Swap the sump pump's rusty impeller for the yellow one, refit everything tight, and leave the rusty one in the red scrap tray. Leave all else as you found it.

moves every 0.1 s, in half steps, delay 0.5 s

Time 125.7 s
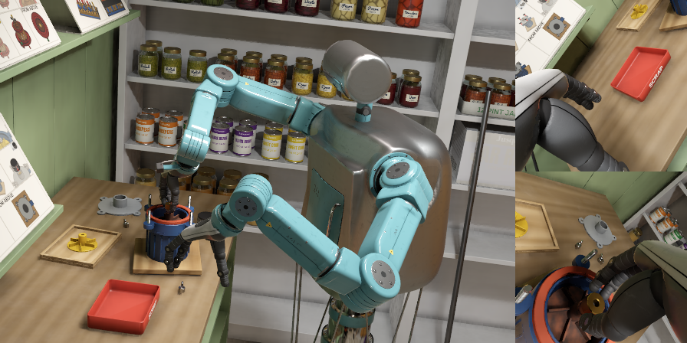C520 R461680671500600500475500597029t515525624i524569626m506569625e485608711 L489665553500600500590500456096t515512623i521394624m504394625e570654537

Rt500505500i499494500m500495500
Ri500494500
Rt500504500i500493499m500495500
Rt500499500i500498500m500495500
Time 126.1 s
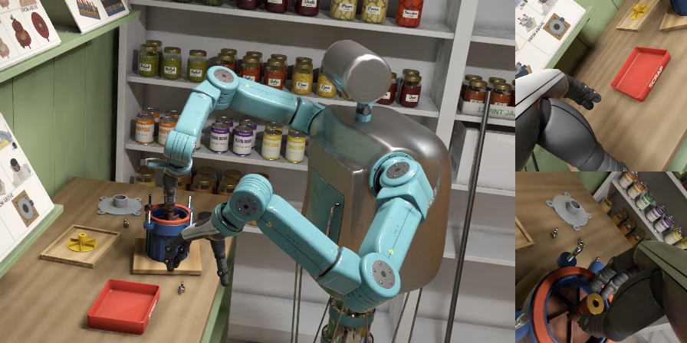C520 R461680671500600500488500599029t515525624i524569626m506569625e485609709 L489665553500600500590500456096t515512623i521394624m504394625e570654537

R500500500500492500500m500495500
R499500498500454500500t500506499i499496499m500498499
R499500498498412501500t501517495i499491497m500495497
R499500498498390501500t502524492i498487495m499491495e507468562
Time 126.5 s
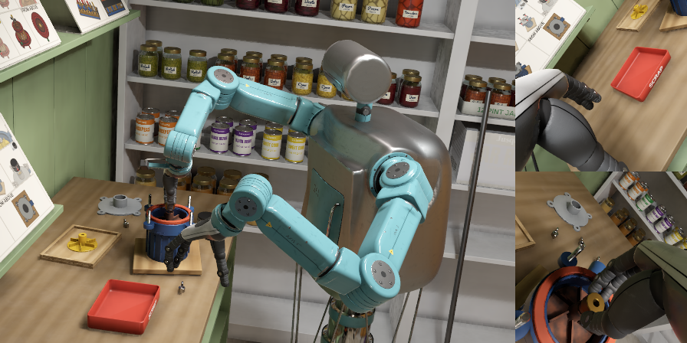C520 R461680671500600500487500599021t515528625i524563626m506564625e485609709 L489665553500600500590500456096t515512623i521394624m504394625e570654537

R500500500500388500500t503526491i498485495m499488495
R500498500500388500500
R500498500500388500500m500489495e513494597
R500498500500386500500
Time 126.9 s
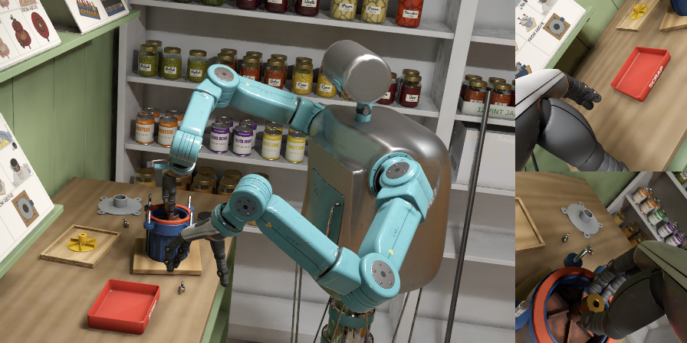C520 R460680671500600500456500590018t515529624i524562626m506562625e485606714 L489665553500600500590500456096t515512623i521394624m504394625e570654537

R500498500500386500500
R500500500499388498500
R500500500499394498500
R500500500500408500500
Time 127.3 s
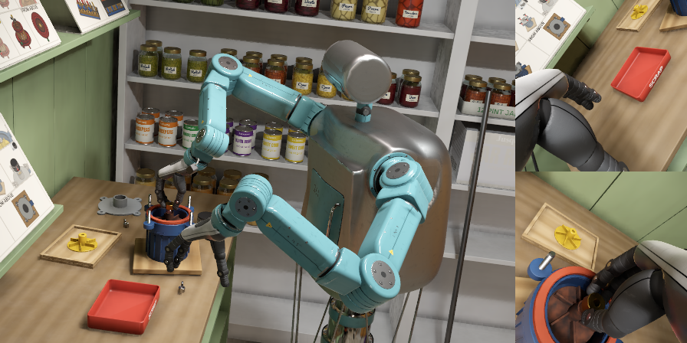C520 R461680671500600500404500528016t515530624i525561626m506561625e487603731 L489665553500600500590500456096t515512623i521394624m504394625e570654537

R500500500500422500500
R500500500500428500500
R500500500500432500500e503518514
R500500500500432500500e495544512
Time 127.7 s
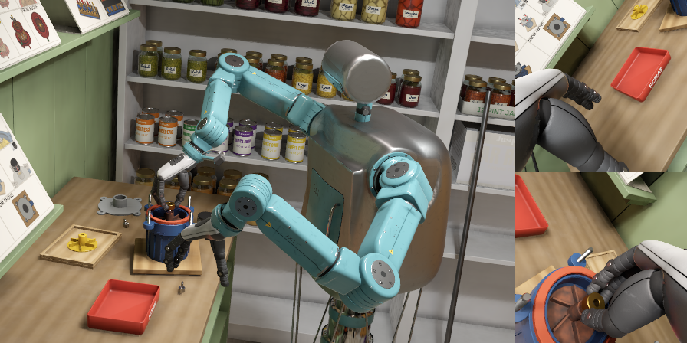C520 R461680671501600500414501449016t515530624i525561626m506561625e493607751 L489665553500600500590500456096t515512623i521394624m504394625e570654537

R499498498500432500500e490562507 Le498500501
R499500498500428500500e483570493
R500498500500414500500e476574474
R500498500500400500500
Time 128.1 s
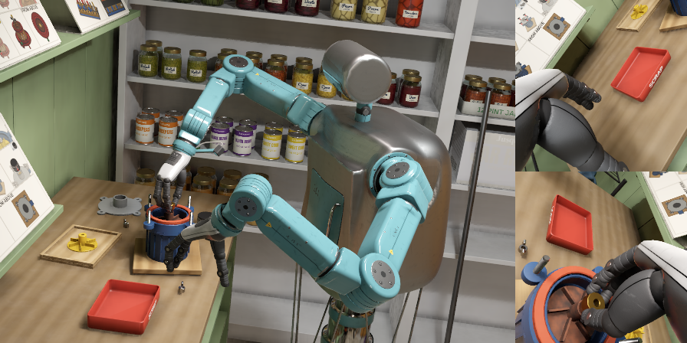C520 R461680671500600501452501412016t516530624i525561626m506561625e495609756 L489665553500600500590500456096t515512623i521394624m504394625e570654537

R500500500500392500500
R500500500500388500500i496485495
R500500500500386500500
R502500499500384500500e475494389
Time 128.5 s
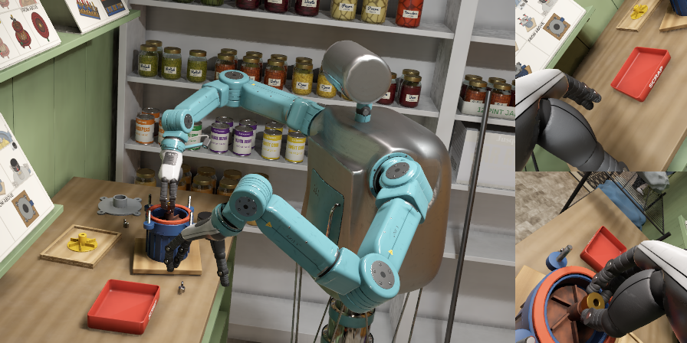C520 R460680671500600501505501400016t516530624i525561626m506561625e492624755 L489665553500600500590500456096t515512623i521394624m504394625e570654537

R500500500501384502500
R500498500502386504500e491486395
R501500497502386504500e499476406
R501500497504384503500e505462417
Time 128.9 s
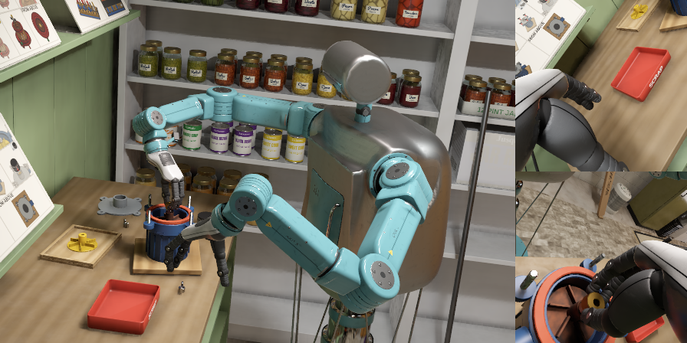C520 R460680671500600500568499427016t516531624i525561626m506561625e486629743 L489665553500600500590500456096t515512623i521394624m504394625e570654537

R500498500504384503500e508460436
R500498500502394504500
R500498500501432502500t499525491i497485494m500490496
R500498500501472502500
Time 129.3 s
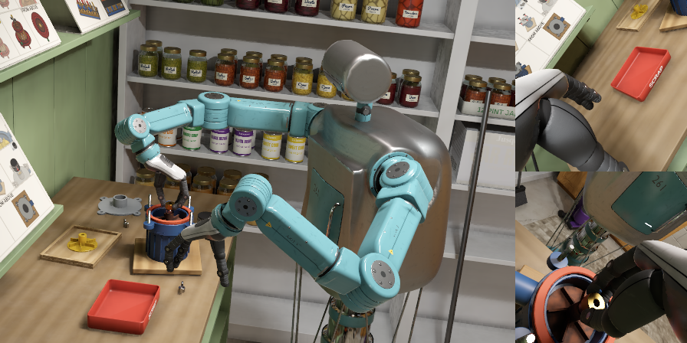C520 R461680671501600498599500512016t517530624i525561626m506561625e482627716 L489665553500600500590500456096t515512623i521394624m504394625e570654538

hold
hold
R500498500502502504500t500519494i497489496m500492497e500490496
Rt500506498i499496499m500497499e502484495
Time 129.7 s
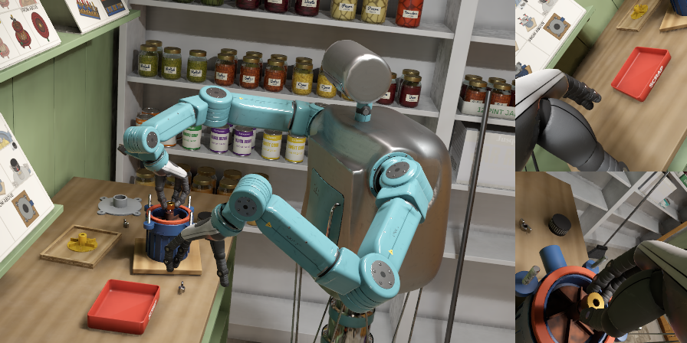C520 R461680671501600499569500573016t517530624i525561626m506561625e483621708 L489665553500600500590500456096t515512623i521394624m504394625e570654538

R500498500501502502500t500499500i500501500m500501500
R500500500501510502500t500499500i500501500m500501500e502488495
R500500500501548502500t500499500i500502500m500502500
R497500499501588502500t500498500i500502500m500503500
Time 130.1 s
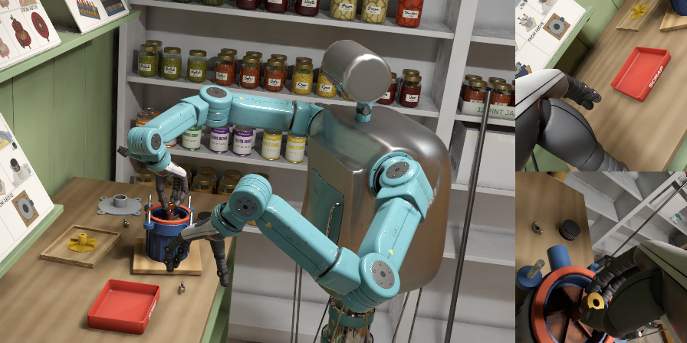C520 R461680671501600499567500575016t516530624i525561626m506561625e483621707 L489665553500600500590500456096t515512623i521394624m504394625e570654538

R496500502500608500500t500495500i499506500m500505500e493512544
R499500503500614500500t499495500i499505500
R501498502500614500500t499498500m500503500
R501500502500614500500t499501500i499501499
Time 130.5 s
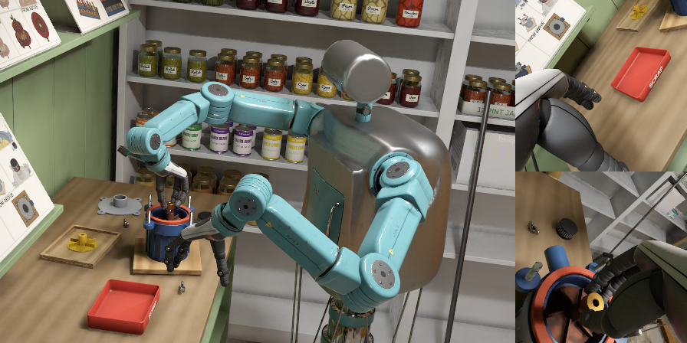C520 R461680670500600500572500569020t516528625i526563626m506563626e483619707 L489665553500600500590500456096t515512623i521394624m504394625e570654538

R499500503500614500500i499500499e512494608
R498500501497614499500
R500498500498614501500e529484606
R501500502498612501500e536476598
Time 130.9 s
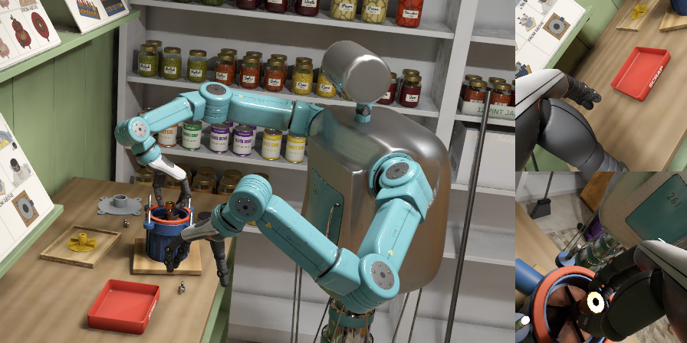C520 R461680670500600500599500488030t516523625i525569626m506568626e482621720 L489665553500600500590500456096t515512623i521394624m504394625e570654537

R503500501498604501500
R500500500498598501500e534458554
R500498500498586501500
R502498499498570501500
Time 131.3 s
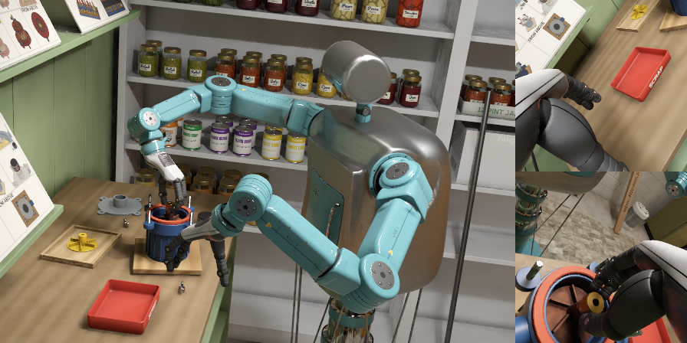C520 R460680671500600501557501418029t515525625i524569625m506568626e486619742 L489665553500600500590500456096t515512623i521394624m504394625e570654537

R503502501498560501500e517442494
R502500499498556501500e514446488
R503498501499556498500e508472494
R502498499499558498500e500500500
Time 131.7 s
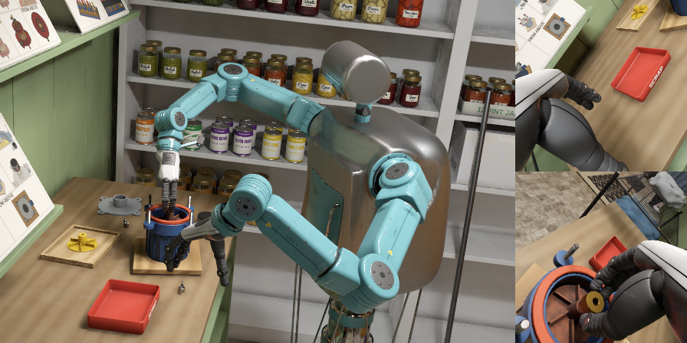C520 R460680671500600501489501401028t515525625i524569625m506568626e494611754 L489664553500600500590500456096t515512623i521394624m504394625e570654538

R500500500500560500500e492522502
R497500499500562500500e486536498
R497498499500578500500e477534478
R500500500500600500500
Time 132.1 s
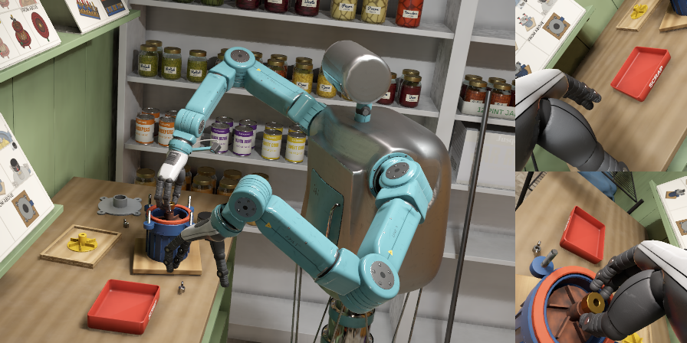C520 R461680671500600500449500414028t515525625i524569625m506568626e496601753 L489665553500600500590500456096t515512623i521394624m504394625e570654538

R499500498499612503500e466494416
R499500498501614502500
R499500498500614500500e474490392
R500500500502614499500
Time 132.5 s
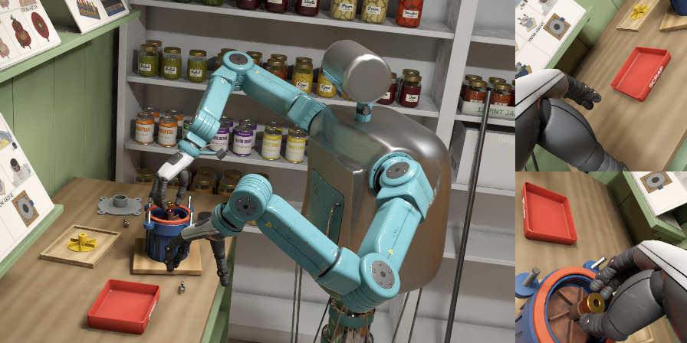C520 R461680671501600500415501448028t515525625i524569625m506568626e493607752 L489665553500600500590500456096t515512623i521394624m504394625e570654538

R502500499502614499500e489496395
R502502499502614499500
R502500499502614499500e496516421
R503502501501610497500e503504431
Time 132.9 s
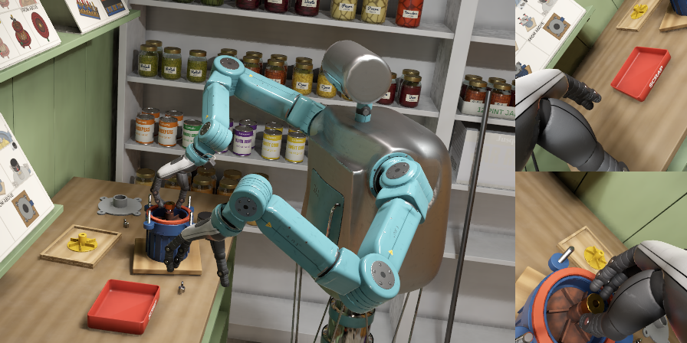C520 R460680671500600499401500516028t515525625i524569625m506568626e488606739 L489665553500600500590500456096t515512623i521394624m504394625e570654538

R502500499502576499500
hold
R500500500500506500500
hold
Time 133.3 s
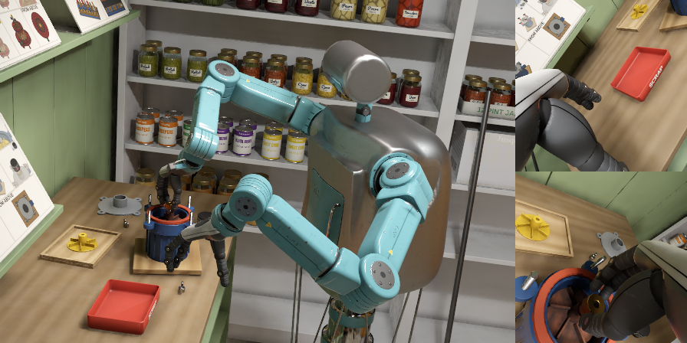C520 R460680671500600499455500589028t515525625i524569625m506568626e485608715 L489665553500600500590500456096t515512623i521394624m504394625e570654538

Rt500502500i500499500m500498500
R500500500500498500500t500506500i500496500m500494500
hold
Rt500505500i500496500m500494500
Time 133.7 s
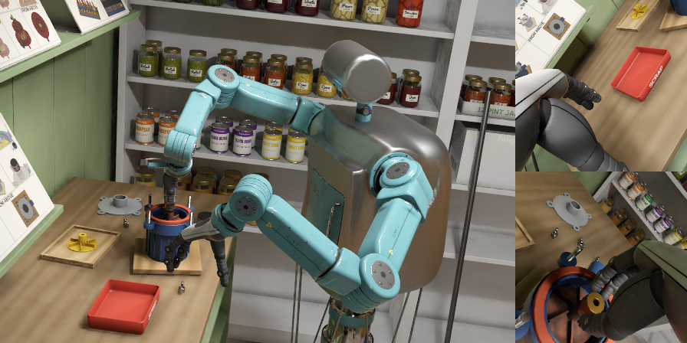C520 R461680671500600500488500599028t515525625i524569625m506568626e485608709 L489665553500600500590500456096t515512623i521394624m504394625e570654538

Rt500500499i500496500m500499499
Ri500496500m500500499
R500502500500498500500t500504499i500499500m500497499
R500500500500464500500t501514497i499496499m500492498
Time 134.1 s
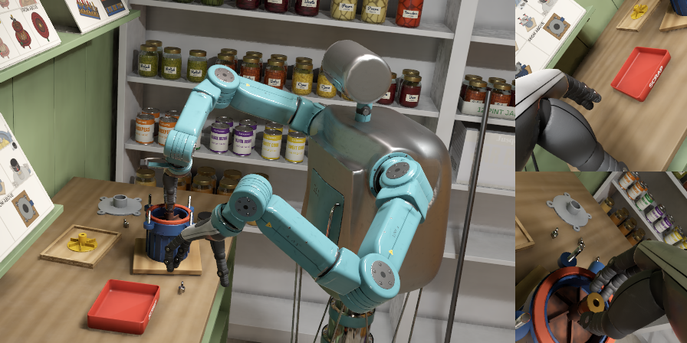C520 R461680671500600500487500599023t515528625i524567625m506565626e485608709 L489665553500600500590500456096t515512623i521394624m504394625e570654538

R500500500500420500500t502521494i498493497m499489496
R500500500500394500500t502521493i498492497m499489495e506470555
R498500501500388500500t501522493i498491497m500488495
R498500501500388500500t501524491i499490496m500487494e509480580
R498500501498388501500t501525490i499489496
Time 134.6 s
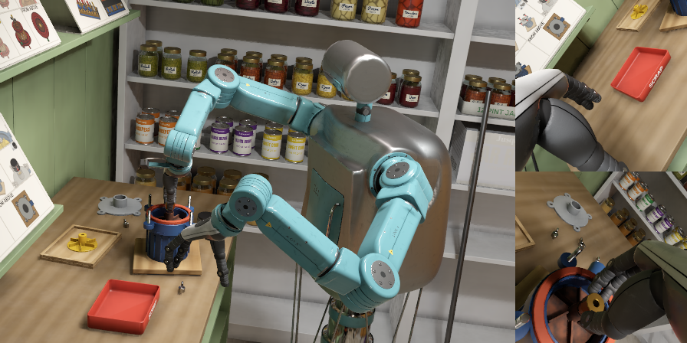C520 R461680671500600500484500599020t515529624i524563625m506563626e485607710 L489665553500600500590500456096t515512623i521394624m504394625e570654538

R498500501497388499500e519498603
R499500498499388498500i498490497e520524613
R497500499500388500500
R498500501498390501500
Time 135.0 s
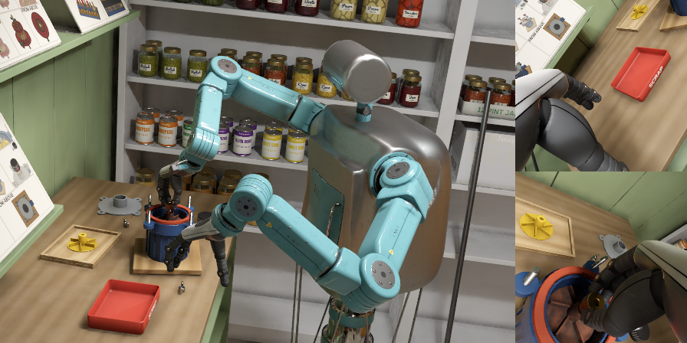C520 R461680671500600500420500560017t516531624i523563625m506562625e487602724 L489665553500600500590500456096t515512623i521394624m504394625e570654538

R500500500500402500500
R499500498500418500500e518502536
R499500498499428498500
R497500499499430498500e504516516
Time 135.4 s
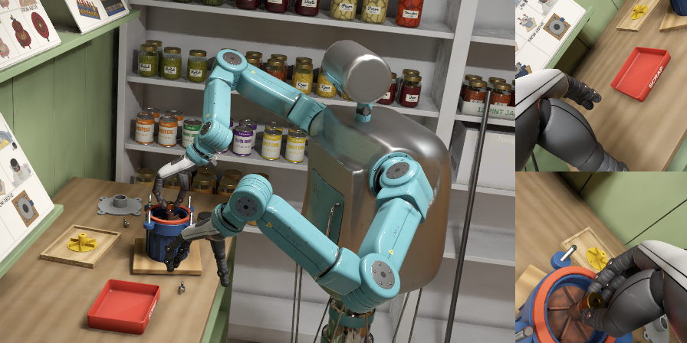C520 R461680671501600500402501482016t515531624i524562625m506562625e491606746 L489665553500600500590500456096t515512623i521394624m504394625e570654538

R497500499500432500500e495542512
R499500498498434501500e488562508
R499500498500430500500e486570498
R499500498500418500500e478570480
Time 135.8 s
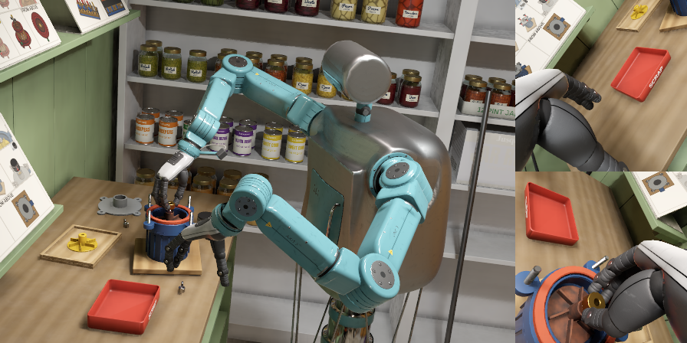C520 R461680671500600501430501429016t516532624i524562625m506563625e495607755 L489665554500600500590500456096t515512623i521394624m504394625e570654538

R499500498500406500500
R499502498500396500500
R501502497500390500500
R501500497502386499500
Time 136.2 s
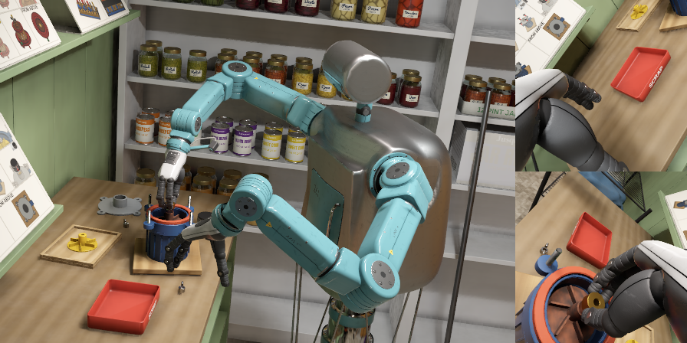C520 R461680671500600500478500402016t516531624i524562625m506562625e494619757 L489665554500600500590500456096t515512623i521394624m504394625e570654538

R501500497502386499500
R502500499502386499500e478494386
R502500499503386501500t500524491
R502500499503386501500e496486399
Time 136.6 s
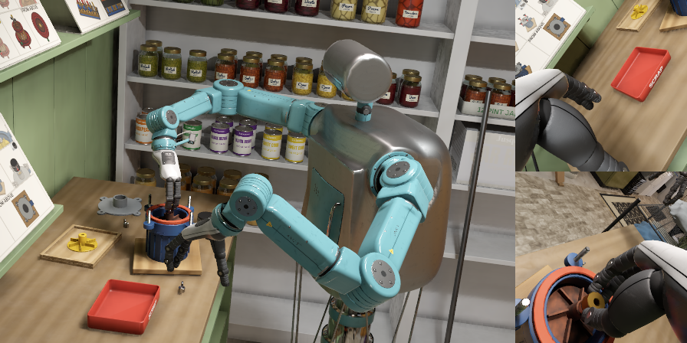C520 R460680671500600500546500411016t516532624i524562625m506562625e487627745 L489665553500600500590500456096t515512623i521394624m504394625e570654538

R502498499503388501500e501478414
R502486499503412501500e506464441
R502472499503444501500e505462466
R503474501503472501500e503474483
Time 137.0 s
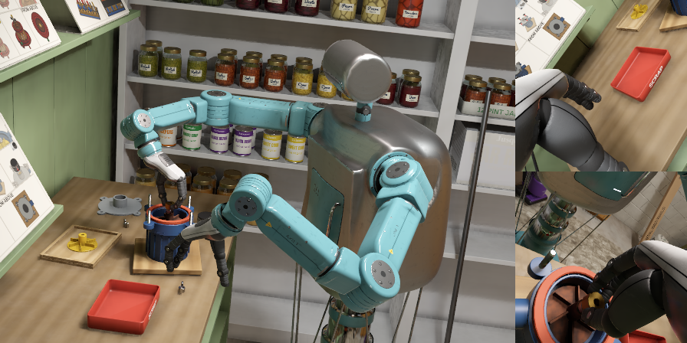C520 R460680671500600499596499474016t516532624i524562625m506562625e482628723 L489665553500600500590500456096t515512623i521394624m504394625e570654538

Rt500518494i498492497m500489496e501490493
R498498501503498501500t500516495i498493498m500490496
hold
R500498500500502500500t501517495
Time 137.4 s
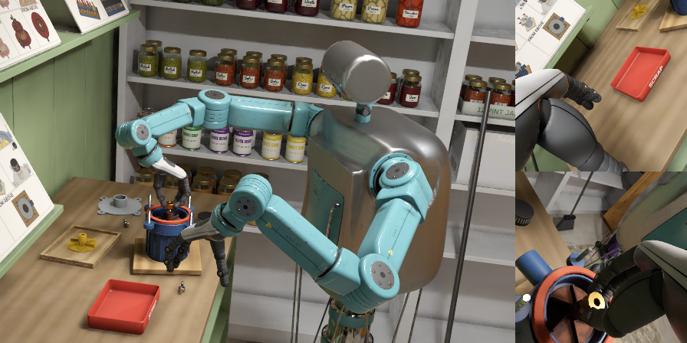C520 R460678670501600498591500542016t515532624i524562625m506563625e482621710 L489665553500600500590500456096t515512623i521394624m504394625e570654538

R496486506500520500500
R492472515500540500500
R484472531500558500500
R478484545500566500500e498496562
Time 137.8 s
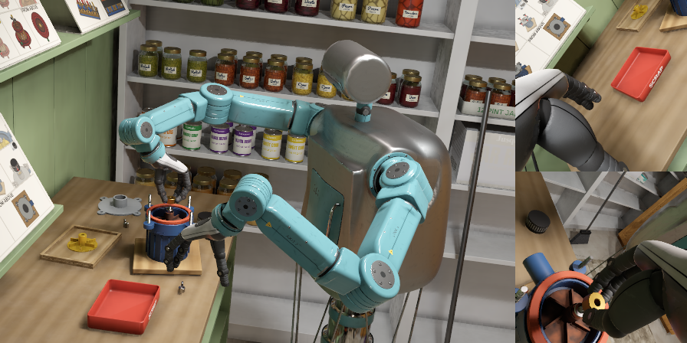C520 R460676671500600500587500549016t514531624i524562625m506563626e483620709 L489665553500600500590500456096t515512623i521394624m504394625e570654538

R473496552500570500500e501496569
R472500555500572500500t502520493i499491497m500488495e504500574
R472504555500572500500t503522492i498490496e507504575
R473512552500570500500t503525491i498489496m500486494e511508575
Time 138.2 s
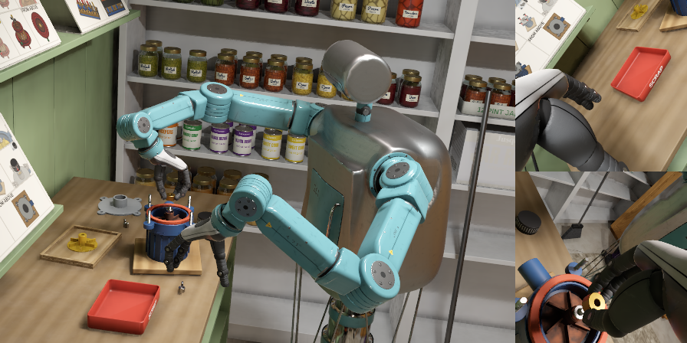C520 R460673672500600500593500536017t514531624i524562625m506563626e482619712 L489665553500600500590500456096t515512623i521394624m504394625e570654538

R473518549500570500500e513512574
R474524547500570500500t503522492i498491497m500487495e520512575
R478532545500570500500t502517495i498493498m500490496e525512575
R479538542500570500500t502519493i498492497m500488495e528516573
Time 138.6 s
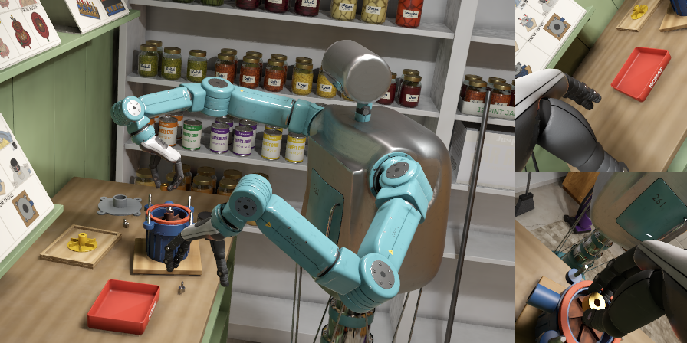C520 R454671682500600500599500486016t514531624i524562625m506563626e483619726 L489665553500600500590500456096t515512623i521394624m504394625e570654538

R480544535498570501500t502522492i498490496m500487494e531514570
R482548531498570501500t503525491i498489496m499486494
R487550527500572500500m499486494
R489554523500572500500
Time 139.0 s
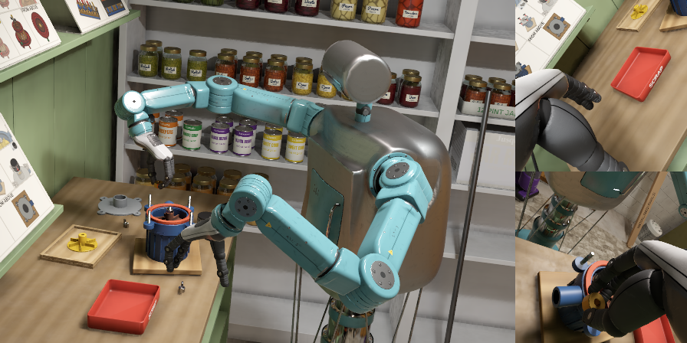C520 R449675693500600500578500438016t514532624i524562625m506563626e486621742 L489665553500600500590500456096t515512623i521394624m504394625e570654538

R491556518498570501500
R492558515499570503500e532504542
R495558512501570502500
R496558509500570500500
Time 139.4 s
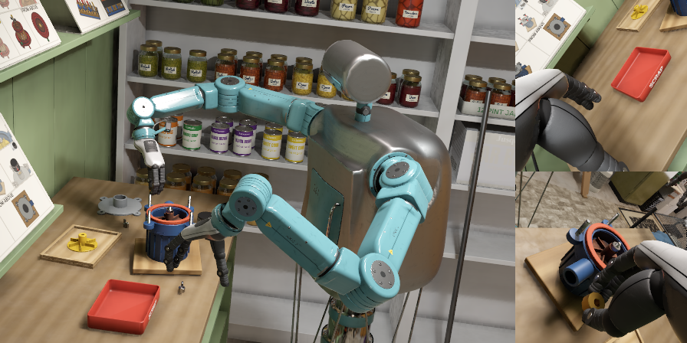C520 R445685702500600500531500405016t515532624i524562624m506563626e494625759 L489665553500600500590500456096t515512623i521394624m504394625e570654538

R496554506500564500500
R497546504501556502500e505502506
R500542500501550502500e500506500
R500542500500548500500e500518500
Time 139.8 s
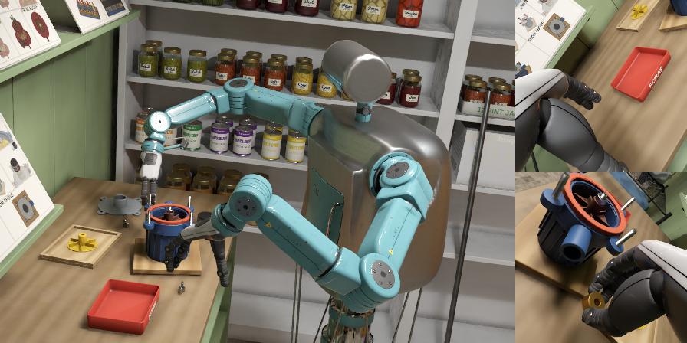C520 R443697705500600500479500402016t515532624i524562625m505563626e501627768 L489665553500600500590500456096t515512623i521394624m504394625e570654538

R500540500498548501500e500532500
R498538501498538501500e504540503
R497532499499522503500
R498522501t502520493i498491497m500488495
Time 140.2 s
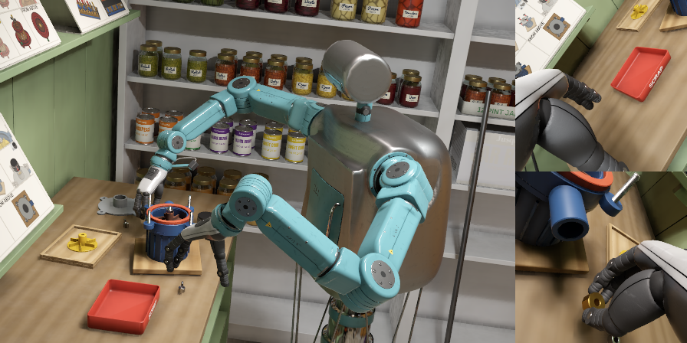C520 R442708707500600501438501421016t515532624i524562625m505563626e502627769 L489665553500600500590500456096t515512623i521394624m504394625e570654538

R500510500500502500500t501516495i499492498m501489496
hold
Rm500490496
R500502500t501518494
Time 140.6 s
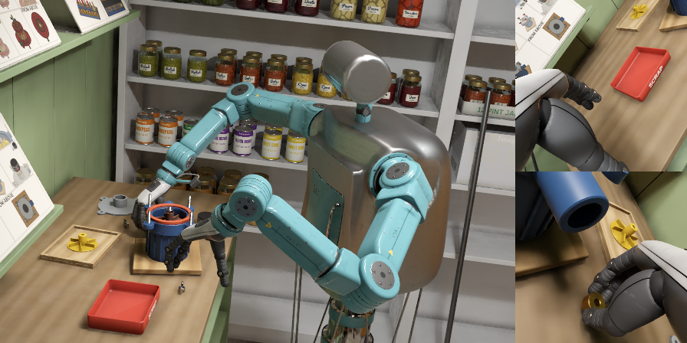C520 R442717707500600500418500443016t515532624i524562625m505563626e502634769 L489665553500600500590500456096t515512623i521394624m504394625e570654537

Rt501509498i499496499m500495498
R500502500500498500500t500499500i500501500m501500500
Rm501501500
R500502500500498500500t500499500i500502500m500502500
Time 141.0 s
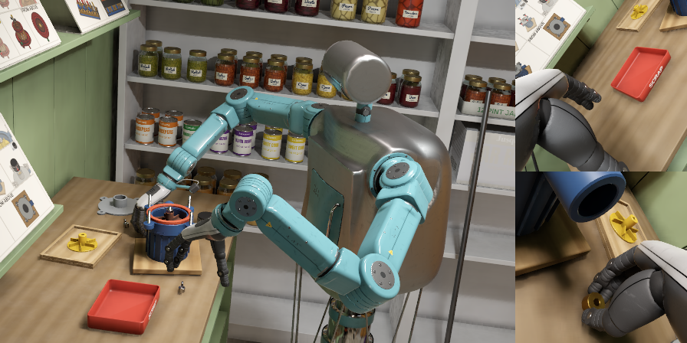C520 R442719707500600500417500445016t515531624i524562625m507563626e502635769 L489665553500600500590500456096t515512623i521394624m504394625e570654538

Rt500498500i500502500m500502500
R500502500500498500500t500497500i500503500m500504500
Rt500490500i499510500m500510500
R501502502500498500500t500489500m500511500
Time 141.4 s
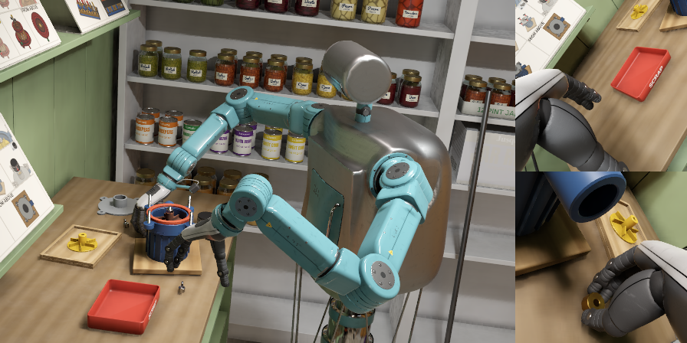C520 R442719707500600500417500444019t515530625i525563625m507563626e502635769 L489665553500600500590500456096t515512623i521394624m504394625e570654538

R501500502t500489499i499505500m500510499
R500494500t500492499
R500476500t500498500m500502500
R500454500500502500500t500502500m500497500
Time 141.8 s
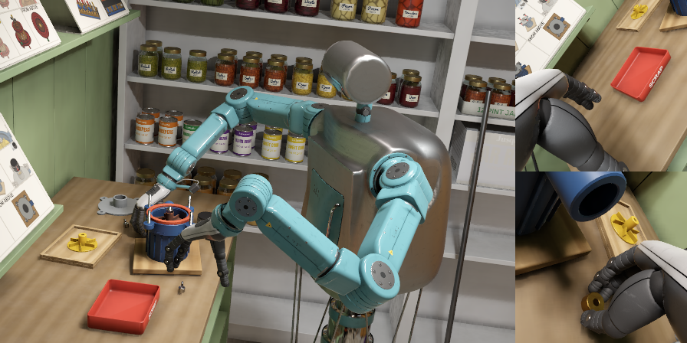C520 R442719707500600500418500443023t515528624i525566625m507566626e502635769 L489665553500600500590500456096t515512623i521394624m504394625e570654537

R499432498500506500500t500504500
R502412495500510500500t500503500m500497500
R504402491500514500500m500498500
R508398485499514498500
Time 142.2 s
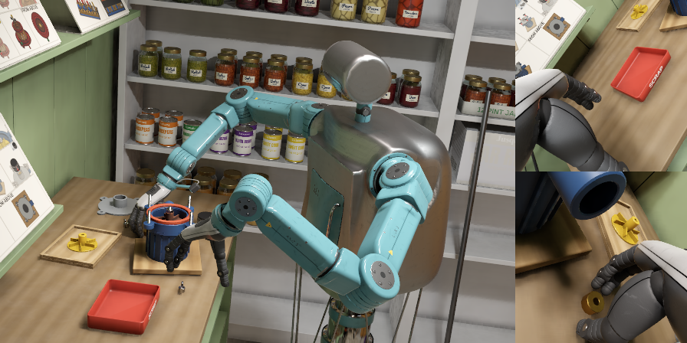C520 R442718707500600500418500442043t515517624i524573625m507577625e502634769 L489665553500600500590500456096t515512623i521394624m504394625e570654538

R512400476499514498500e504470503
R517404467500516500500e495466494
R524412454502516499500
R531424442502514499500
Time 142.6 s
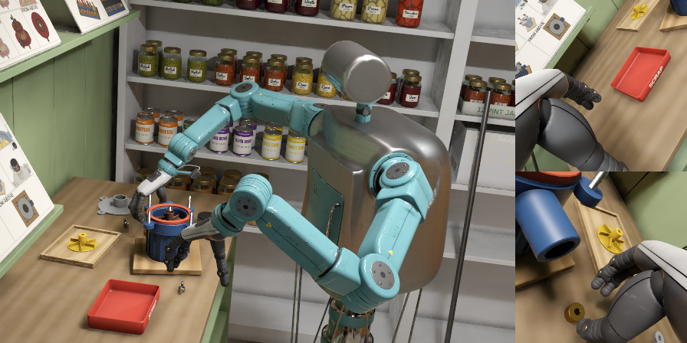C520 R442702706499600500415499447039t515519624i524573625m507574625e506629773 L489665553500600500590500456096t515512623i521394624m504394625e570654538

R536440430500514500500
R542456420500516500500
R546474414500516500500e455466433
R546490409500514500500
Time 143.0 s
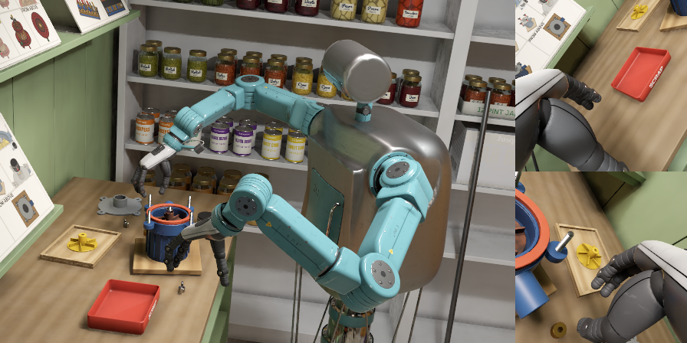C520 R445681700499600500410499457038t515520624i524573625m507573625e505623772 L489665553500600500590500456096t515512623i521394624m504394625e570654538

R539512426500512500500
R528530450499510498500
R514530475499508498500
R504516491
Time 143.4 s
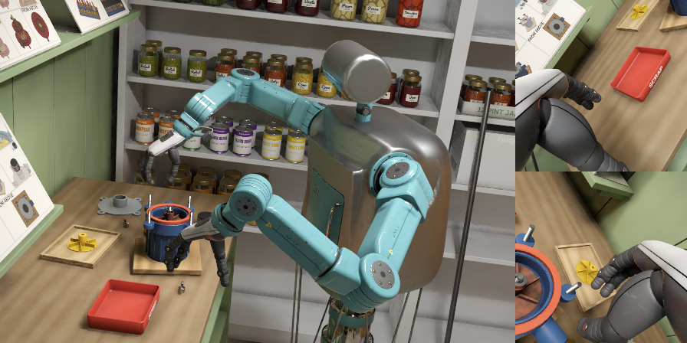C520 R452670687500600500406500466038t515520624i524573625m507573625e500618765 L489665553500600500590500456096t515512623i521394624m504394625e570654538

R502504499500500500500
R500500500
Rt500499500
R500514500t500504500i500496500m500496500
